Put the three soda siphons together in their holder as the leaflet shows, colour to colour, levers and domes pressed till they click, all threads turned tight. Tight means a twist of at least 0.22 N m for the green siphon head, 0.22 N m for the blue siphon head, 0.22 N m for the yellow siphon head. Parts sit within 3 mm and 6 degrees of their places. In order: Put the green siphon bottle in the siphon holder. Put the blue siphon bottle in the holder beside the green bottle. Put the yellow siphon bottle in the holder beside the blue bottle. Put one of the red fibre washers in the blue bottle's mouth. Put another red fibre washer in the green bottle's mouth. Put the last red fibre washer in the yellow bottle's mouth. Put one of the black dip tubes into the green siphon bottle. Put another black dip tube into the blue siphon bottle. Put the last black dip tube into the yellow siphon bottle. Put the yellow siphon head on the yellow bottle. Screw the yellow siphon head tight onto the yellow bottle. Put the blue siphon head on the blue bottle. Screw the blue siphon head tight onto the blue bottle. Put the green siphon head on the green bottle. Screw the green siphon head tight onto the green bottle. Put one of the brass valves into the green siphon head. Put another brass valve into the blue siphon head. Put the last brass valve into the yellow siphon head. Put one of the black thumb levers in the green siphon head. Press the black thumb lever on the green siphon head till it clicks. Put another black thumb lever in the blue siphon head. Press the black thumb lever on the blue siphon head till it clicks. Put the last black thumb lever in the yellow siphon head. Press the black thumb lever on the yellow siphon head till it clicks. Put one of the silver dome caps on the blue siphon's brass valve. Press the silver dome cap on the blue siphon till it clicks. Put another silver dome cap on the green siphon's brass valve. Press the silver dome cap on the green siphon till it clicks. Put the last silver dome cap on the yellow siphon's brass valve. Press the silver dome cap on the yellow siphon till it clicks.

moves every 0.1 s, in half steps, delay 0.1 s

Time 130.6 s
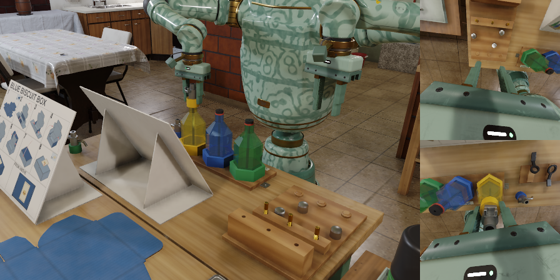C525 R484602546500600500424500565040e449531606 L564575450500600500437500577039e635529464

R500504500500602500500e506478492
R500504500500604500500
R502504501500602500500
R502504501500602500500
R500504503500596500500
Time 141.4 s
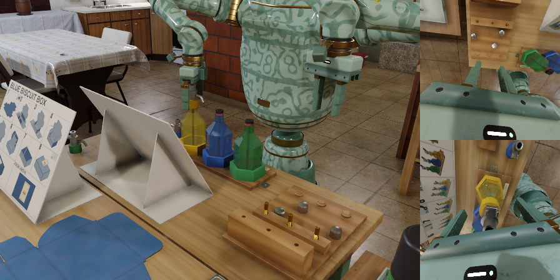C525 R484603546499600501524499597110e452520603 L564575450500600500437500577039e635528464

R500500500500390500500
R500498500501388498500
R499498502500388500500
R499500502500388500500
R502500501500388500500
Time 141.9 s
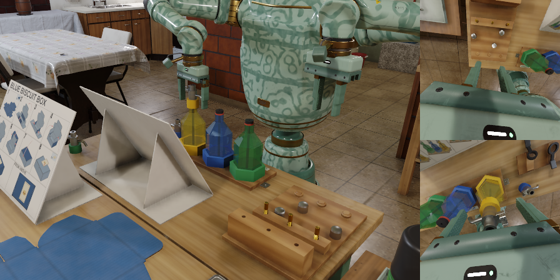C525 R484603546500600500429499570110e450528606 L564575450500600500437500577039e635528464

R502500501500388500500e496536502
R500500500500390500500
R500500500500390500500
R500498500499388502500
R502498501499388502500
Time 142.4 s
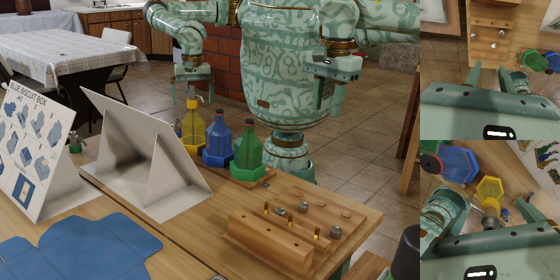C525 R484604546500600501404500474110e448537607 L564575450500600500437500577039e635529464

R500500500500388500500
R500500500502388501500e500536503
R500500500500390500500
R502500501500390500500
R500500503499388502500
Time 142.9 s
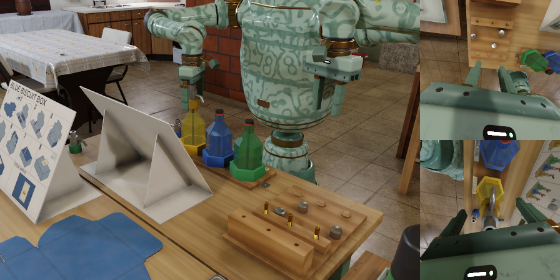C525 R484604546500600501475501403110e449546608 L564575450500600500437500577039e635529464

R500498500499388502500
R500498500500388500500
R502500501500388500500e507536500
R500500500499388502500
R500500500499388502500
